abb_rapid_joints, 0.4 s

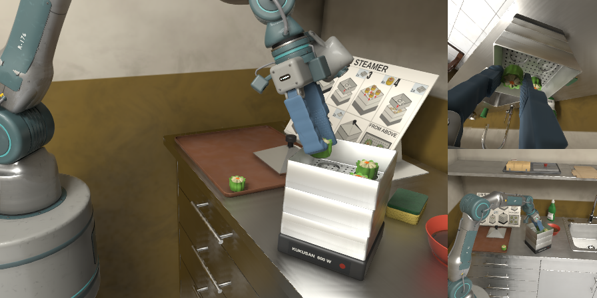R joints 39 20 90 -12 44 25, 517 -433 209, 25 -38 -89, 84 55 0, 35. Torso joints 141. Camera 84 -932 446, 41 83 -37, 90 -43 2
MoveAbsJ [38.5,20.0,90.3,-11.8,44.3,24.9], vmax, fine, tool0;
g_MoveTo 35.0;
Set_torso [141.3];

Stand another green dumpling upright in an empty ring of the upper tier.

MoveAbsJ [38.5,21.6,94.3,-13.2,38.9,26.8], vmax, fine, tool0;
g_MoveTo 34.9;
